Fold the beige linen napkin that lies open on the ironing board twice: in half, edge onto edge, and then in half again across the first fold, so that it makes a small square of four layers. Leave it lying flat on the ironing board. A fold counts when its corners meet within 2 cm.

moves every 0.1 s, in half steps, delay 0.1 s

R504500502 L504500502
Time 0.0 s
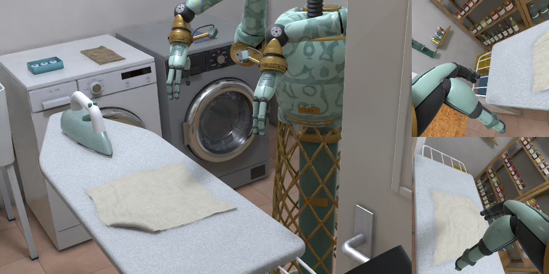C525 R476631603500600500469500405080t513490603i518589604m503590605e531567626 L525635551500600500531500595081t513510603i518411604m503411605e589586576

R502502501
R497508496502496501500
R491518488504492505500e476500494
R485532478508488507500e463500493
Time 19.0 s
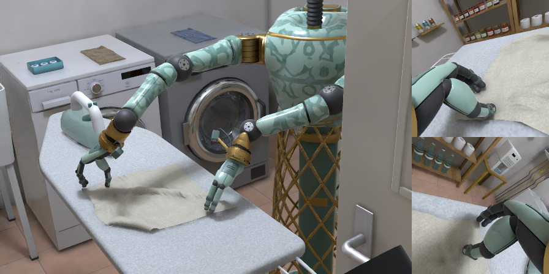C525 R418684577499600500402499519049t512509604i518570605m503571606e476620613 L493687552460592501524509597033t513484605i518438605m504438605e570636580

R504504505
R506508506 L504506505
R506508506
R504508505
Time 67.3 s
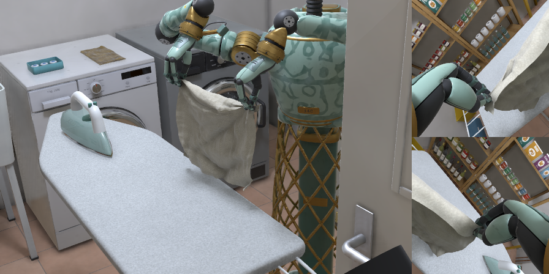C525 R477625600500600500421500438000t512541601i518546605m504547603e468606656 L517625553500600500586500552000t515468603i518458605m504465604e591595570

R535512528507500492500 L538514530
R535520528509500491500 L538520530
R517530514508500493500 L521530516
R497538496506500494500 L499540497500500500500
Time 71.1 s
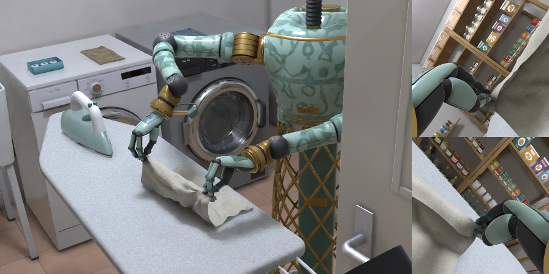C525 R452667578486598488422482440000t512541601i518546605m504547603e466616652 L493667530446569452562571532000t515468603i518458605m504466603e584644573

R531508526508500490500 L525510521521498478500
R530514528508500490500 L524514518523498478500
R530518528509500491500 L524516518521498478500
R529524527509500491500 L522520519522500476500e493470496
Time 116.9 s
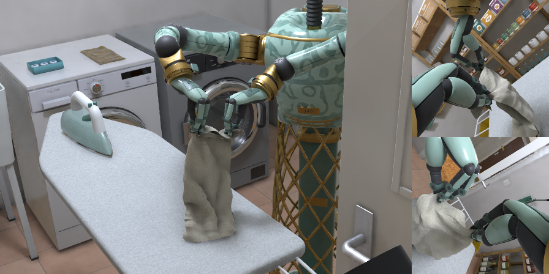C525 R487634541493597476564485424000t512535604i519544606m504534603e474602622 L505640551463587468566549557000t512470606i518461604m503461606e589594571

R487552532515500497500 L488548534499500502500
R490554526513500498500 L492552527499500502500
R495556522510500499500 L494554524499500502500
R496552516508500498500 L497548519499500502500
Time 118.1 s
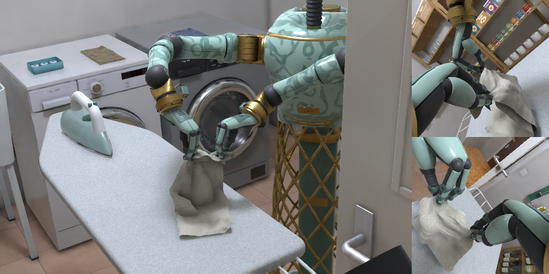C525 R482654551498600491563495423000t512535604i519544606m504534603e470609626 L500659561462586467565551556000t512470606i518461604m503461606e579607572

hold
R504498502 L503498499
R504498502
hold
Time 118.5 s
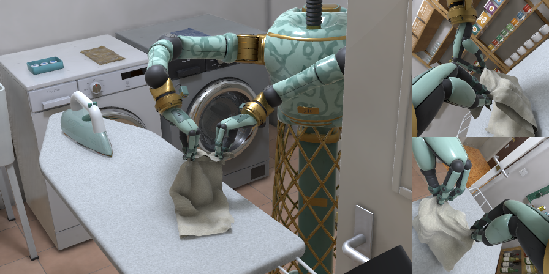C525 R481654551498600491563495423000t512535604i519544606m504534603e470609626 L499659561461586466565552556000t512470606i518461604m503461606e579608572

L504500502
R501508507500504500500 L502508501498502499500
R494526515500510500500 L501520498498506499500
R489542517500514500500 L500530491498508499500
R488550509498518499500 L501536482497510496500
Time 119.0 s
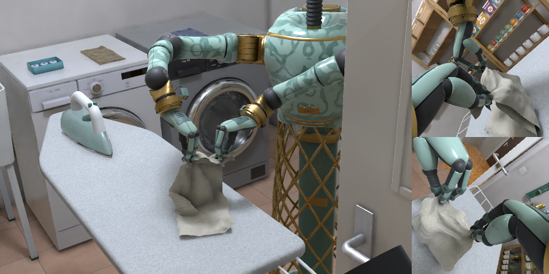C525 R480657552498600491560495421000t512535604i519544606m504534603e469610627 L499661560461586466566552554000t512470606i518461604m503461606e579609571

R491548495496518498500 L504538472497510496500
R496542482496518500500 L505536462497510496500
R503536470495516502500 L506532455498510495500
R505530462492512502500 L505526453498510495500
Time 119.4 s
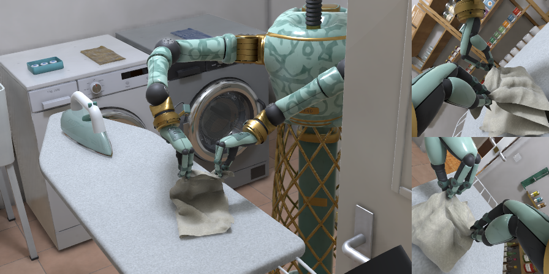C525 R477667551497599490549492413000t512535604i519544606m504534603e469613627 L498669554461586468572551548000t512470606i518461604m503461606e580614570

R505526457492510502500 L505522453497508496500
R505526457490510501500 L505522453497508496500
R505526457490510501500 L504520452497508496500
R505524457490508501500 L504518452498506495500
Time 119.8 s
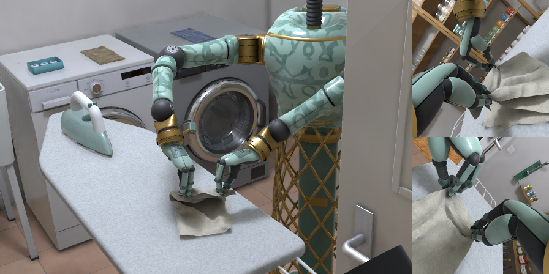C525 R478674541495599484542488410000t512535604i519544606m504534603e472617620 L499675543462587469577548542000t512470606i518461604m503461606e582619568

R506520460490506501500 L506516455498504495500
R506518469492506502500 L506514464499504497500
R506512481495504502500 L506510476
hold
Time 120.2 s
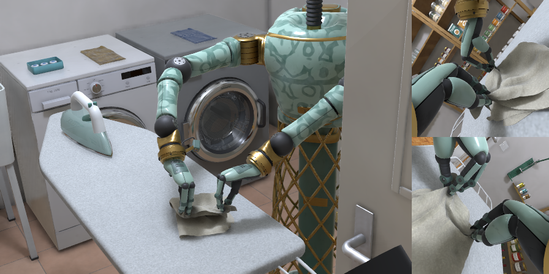C525 R478679531494597478537482409000t512535604i519544606m504534603e476622613 L499679532464588470580546539000t512470606i518461604m503461606e580624569

L505498503498500499500
hold
hold
hold
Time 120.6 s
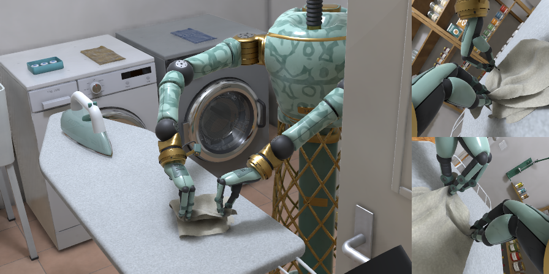C525 R478680530493597477537481409000t512535604i519544606m504534603e477623612 L499680531464588470580546538000t512470606i518461604m503461606e580625570

hold
Le488498509
hold
L504498505e483498511
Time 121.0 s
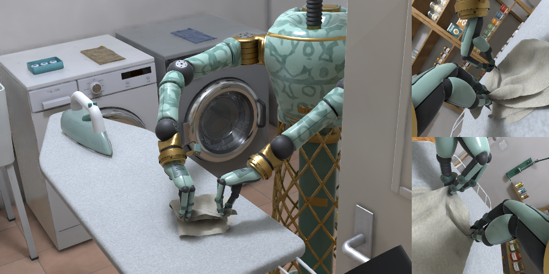C525 R478680530493597477537481409000t512535604i519544606m504534603e477623612 L499680531464588470580546538000t512470606i518461604m503461606e579625570

Le481494514
R504500502498502499500 L501498498499504502500
R503502499 L498500487498506504500
R503506495497504501500 L491498488495508504500
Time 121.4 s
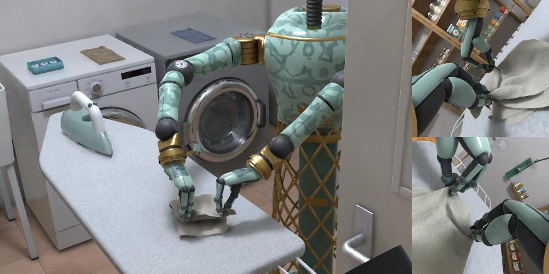C525 R478680529494597477536481409000t512535604i519544606m504534603e477624611 L498680530463588470581546537000t512470606i518461604m503461606e577624572

R501512494 L496504486
R501518498500504500500 L503506490495502502500
R504518502 L511512497495500502500e481544535
R504514505 L517518507497500501500e482530529
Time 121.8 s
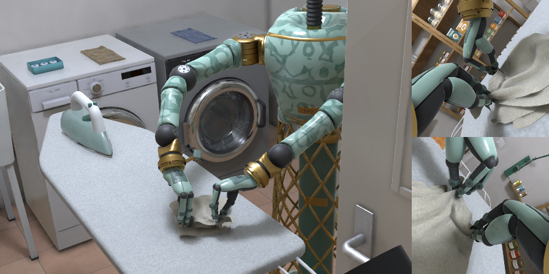C525 R477684527493597476534480408000t512535604i519544606m504534603e479627610 L496681526460587469581548532000t512470606i518461604m503461606e575636576

L519514511501498498500e492514514
L514498508e498502504
hold
hold
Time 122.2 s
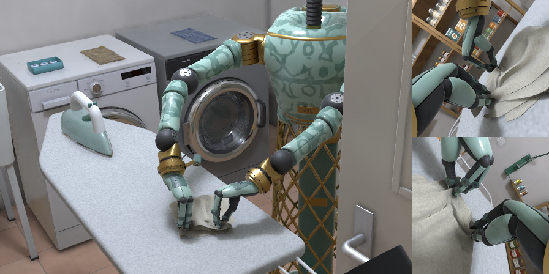C525 R477686527493597476533480408000t512535604i519544606m504534603e480628609 L497685526461587469582548532000t512470606i518461604m503461606e573640580

hold
L509494509
hold
R507496508
hold
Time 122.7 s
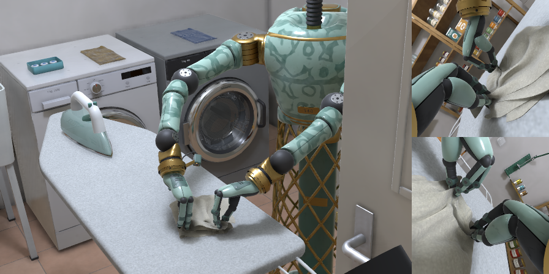C525 R477686527493597476533480408000t512535604i519544606m504534603e480628609 L497685526461587469581548532000t512470606i518461604m503461606e573640580

R508496507
hold
R506496506
hold
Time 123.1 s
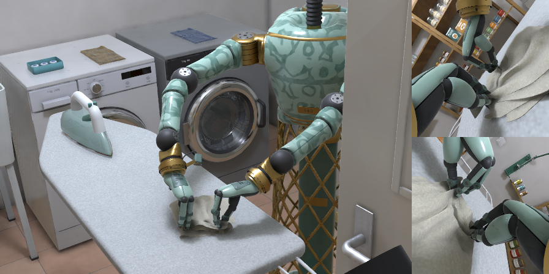C525 R477686527493597476533480408000t512535604i519544606m504534603e480628609 L497685526461587469581548532000t512470606i518461604m503461606e573640580

Rt505529484
Rt504522489i497481491m500500499 L510494508t504470486i498514492m501506495
R507496504t501503498i499498498m499513503 L510490508t502490495i500495500m500491500
R508496502t501485501i499513500m500524503 L510490508t501508499i500483501m499482500
R507496499t501482500i499516499m500523502 L510492508t500513499i500480500m499484500
R507496499t501480500i499518498m501516500 L510492508t500517500i499481500m499486500
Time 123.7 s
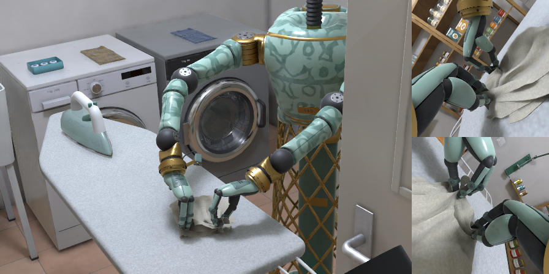C525 R477685527493597476533480408000t512534603i518546606m503544604e480628609 L497684525461587469581548532000t512467604i518455605m504454605e573639580

R507496499t500491500i500509499m500509500 L510492508t500509500i500491500e506498494
R509496500i500503500m500503500 L510488508497500501500t500503500i500498500e515500485
R509494500t500501501i500499501 L510488510e520494479
R509490500 L507484517499500502500e515482476
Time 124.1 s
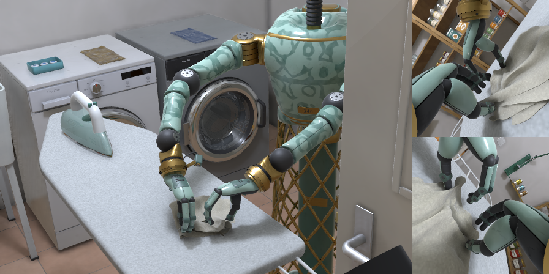C525 R477685526493597476533480408031t513517604i518562605m503560605e481628608 L496683525461586468581549532030t513482604i518439605m503440605e574639578

R508486502t500501500 L509486516502500501500e511466481
R505478503 L509482525504504502500e503450481
R504470505 L520482522502502501500e499436486
R505464507 L536482517502498496500e502428488
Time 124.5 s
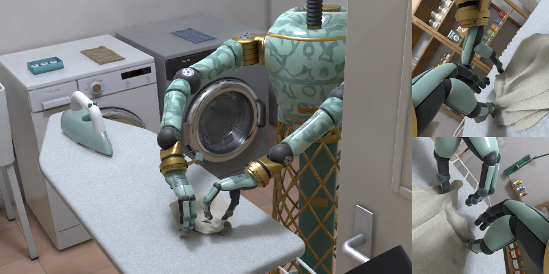C525 R478683525493597476533480408029t513518604i518560605m503560605e481627607 L496680527459586469581550531030t512482604i518440605m503440605e576631574

R507462508 L540480522504496493500
R508466507 L536482531507498488500
R506472506 L531486535510500485500
R506480506 L520492527508500490500
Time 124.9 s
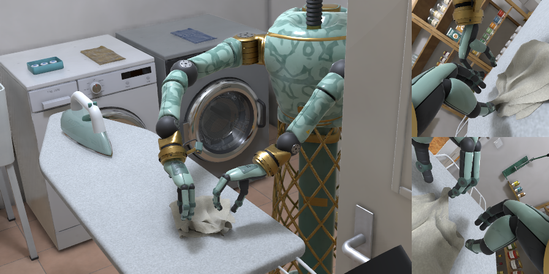C525 R478676525493597476533480408029t513518604i518560605m503560605e480622608 L503676530464589471583545534030t512482604i518440605m503440605e576614573

L507498515
hold
L504500505
hold
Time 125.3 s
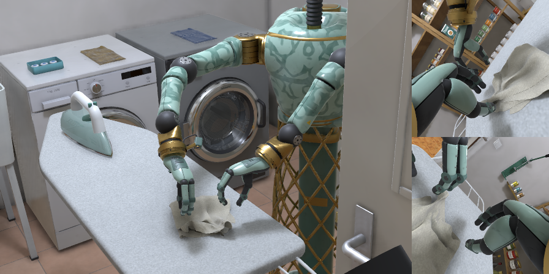C525 R478673525493597476533480408029t513518604i518560605m503560605e480620608 L505675533468591473585540535030t512482604i518440605m503440605e576609574

Rt500498500i500502500m500502500
R524494511503506499500t500497500i500503500m500504500 L521490507504500497500
R551492519507514495500t500497500 L547480510506498497500
R567492523511518492500 L569472508507496495500
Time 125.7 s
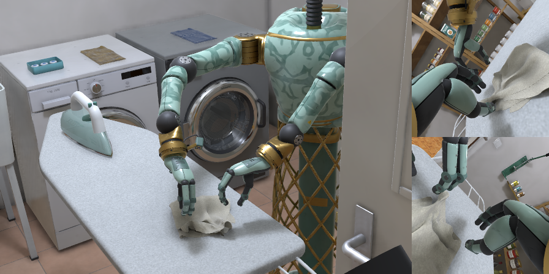C525 R479673525493597477532481407032t513517604i518562605m503562605e479618609 L506675534469592475585539536030t512482604i518440605m503440605e577608573

R571496525513520493500 L580470503508496493500
R569504524515524493500 L583472495508494493500
R564510521516528491500 L583478486511492492500
R554522518515528493500 L578484479511490492500
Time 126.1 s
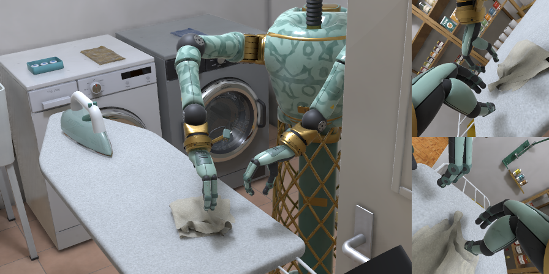C525 R493673530496599487516488402036t513515604i518563605m503564605e488602604 L522669534474594479585533541030t512482604i518440605m503440605e587596571

R547534514515526494500 L572486473509490491500
R538542509514518496500 L559490475508492493500
R528544506511512497500 L545494481505494496500
R516536504506506497500 L525496491502496496500
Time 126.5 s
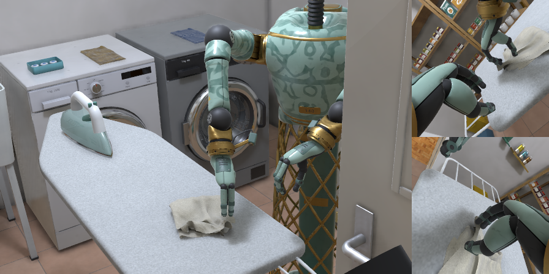C525 R503679532499600499498499400036t513515604i518563605m503564605e504598596 L538666528480597485583525549030t512482604i518440605m503440605e600592568

R504522505503502499500 L509498500501498498500
R499510506 L500498504
hold
hold
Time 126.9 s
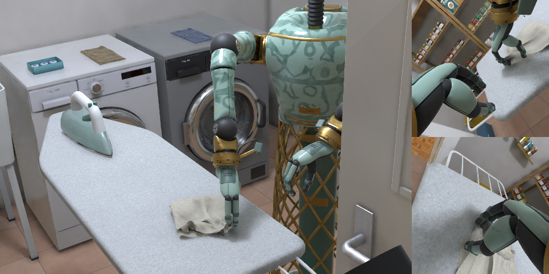C525 R505685532500600502494502400036t513515604i518563605m503564605e506602594 L542665526481597486583524551030t512482604i518440605m503440605e603592568

hold
hold
R503504504496498498500
R500508504491498495500
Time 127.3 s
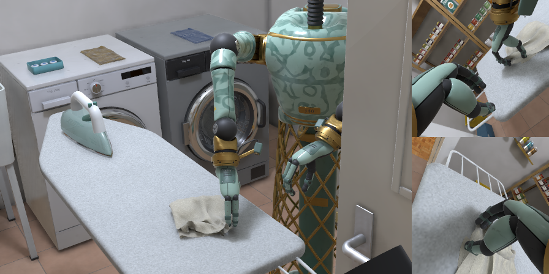C525 R505685532500600502495502400036t513515604i518563605m503564605e506602594 L541665526481597486583524551030t512482604i518440605m503440605e603592568

R497510505489498494500 L500500504
R499508506
R502508505
R504508505
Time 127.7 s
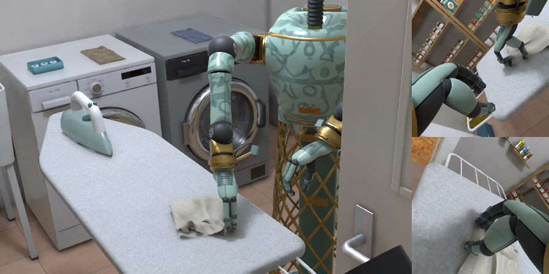C525 R504687532503600497496497400036t513515604i518563605m503564605e505603594 L541665526481597486583523551030t512482604i518440605m503440605e603592568

R504506505
R504506505
R504508505
R501500503
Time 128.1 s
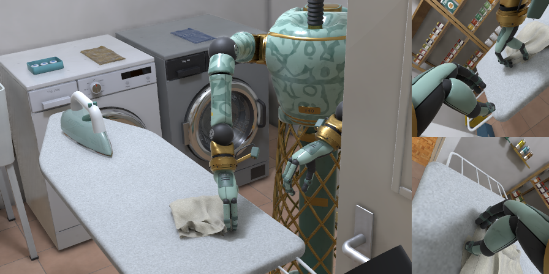C525 R505688532503600497496497400035t512516604i518563605m503564605e505605594 L541665527481597485583524551030t512482604i518440605m503440605e603592568

R501500503
Rt502498501
hold
Rt501500500
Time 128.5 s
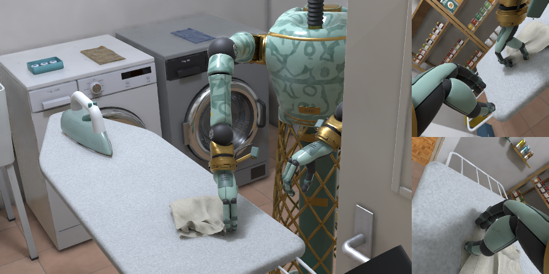C525 R504688532503600497496497400036t513515605i518563605m503564605e505605594 L541665526481597486583524551030t512482604i518440605m503440605e603592568

hold
hold
R504504505500500496500t501499500
R504506505501500494500
R502506505
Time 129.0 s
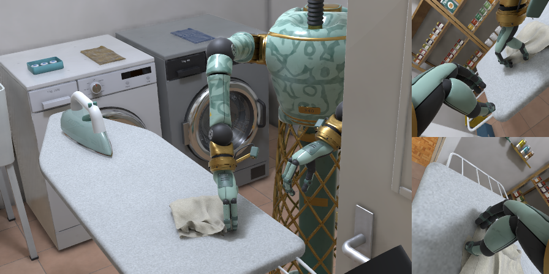C525 R505688532505600497496497400036t512515604i518563605m503564605e504605594 L541665527481597485583524551030t512482604i518440605m503440605e603592568

R502508505
hold
Rt502498501
hold
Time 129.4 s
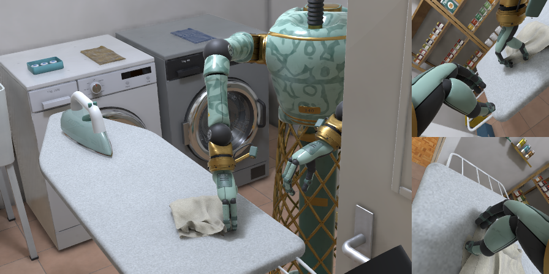C525 R504688532506600498496498400035t512516604i518563605m503564605e502606595 L541665527481597485583524551030t512482604i518440605m503440605e603592568

hold
R504508502500504500500t501507501i500491500m500492501
R504506497500508500500t501511500i500488500m500489500
R504506493500512500500t501512500i500488500m500488500
R505508491498514499500t502501500m500494500
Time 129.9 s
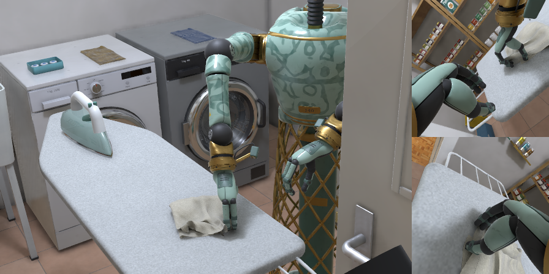C525 R505688532506600498493498400028t511517605i518557606m503559606e503606594 L541665527481597485583524551030t512482604i518440605m503440605e603593568

R505506491498516499500t502499499m500495500
R503506490498518499500t504516496i500492497m500497498
R505506491500520500500t505529491i499485494m500493497
R504506493499524502500t507539485i499481491m500492496
